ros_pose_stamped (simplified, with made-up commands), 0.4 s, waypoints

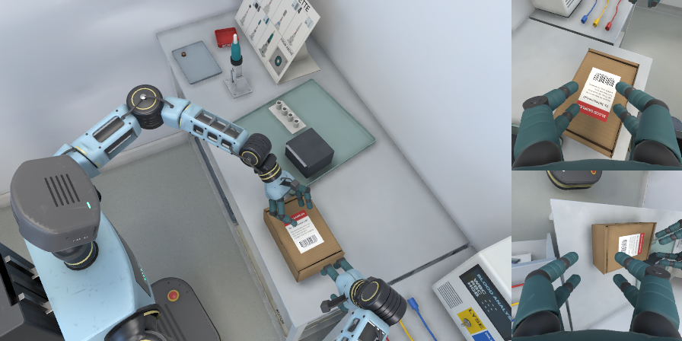R 508 -304 177, 6 47 -88, 14 87 47, 49, tips 19 -33 131, 19 32 131, -19 33 131, -19 -33 131. L 549 -93 157, 18 -65 -73, -97 -24 -3, 50, tips 19 33 131, 19 -33 131, -19 -33 131, -19 33 131. Base. Camera 191 -422 1174, 29 43 -86, 83 -56 0
right_pose: {position: {x: 0.5080, y: -0.3042, z: 0.1770}, orientation: {x: 0.074, y: 0.967, z: 0.242, w: 0.011}}
right_gripper: {position: 0.0492}
right_thumb: {thumb_x: 0.0190, thumb_y: -0.0329, thumb_z: 0.1315}
right_index: {index_x: 0.0186, index_y: 0.0325, index_z: 0.1312}
right_middle: {middle_x: -0.0186, middle_y: 0.0329, middle_z: 0.1312}
right_ring: {ring_x: -0.0186, ring_y: -0.0329, ring_z: 0.1311}
left_pose: {position: {x: 0.5492, y: -0.0929, z: 0.1566}, orientation: {x: 0.729, y: -0.580, z: 0.295, w: 0.214}}
left_gripper: {position: 0.0498}
left_thumb: {thumb_x: 0.0187, thumb_y: 0.0332, thumb_z: 0.1313}
left_index: {index_x: 0.0186, index_y: -0.0328, index_z: 0.1312}
left_middle: {middle_x: -0.0186, middle_y: -0.0335, middle_z: 0.1312}
left_ring: {ring_x: -0.0186, ring_y: 0.0331, ring_z: 0.1313}
base: {forward: 0.0000, left: 0.0000, turn_left: 0.000}

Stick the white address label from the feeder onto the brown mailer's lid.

right_pose: {position: {x: 0.5081, y: -0.3051, z: 0.1767}, orientation: {x: 0.074, y: 0.967, z: 0.242, w: 0.012}}
right_gripper: {position: 0.0496}
right_thumb: {thumb_x: 0.0191, thumb_y: -0.0330, thumb_z: 0.1315}
right_index: {index_x: 0.0186, index_y: 0.0335, index_z: 0.1309}
right_middle: {middle_x: -0.0186, middle_y: 0.0327, middle_z: 0.1312}
right_ring: {ring_x: -0.0186, ring_y: -0.0330, ring_z: 0.1311}
left_pose: {position: {x: 0.5491, y: -0.0324, z: 0.1766}, orientation: {x: 0.729, y: -0.579, z: 0.292, w: 0.218}}
left_gripper: {position: 0.0496}
left_thumb: {thumb_x: 0.0187, thumb_y: 0.0333, thumb_z: 0.1313}
left_index: {index_x: 0.0186, index_y: -0.0330, index_z: 0.1312}
left_middle: {middle_x: -0.0186, middle_y: -0.0342, middle_z: 0.1315}
left_ring: {ring_x: -0.0186, ring_y: 0.0332, ring_z: 0.1312}
base: {forward: 0.0001, left: 0.0001, turn_left: 0.000}
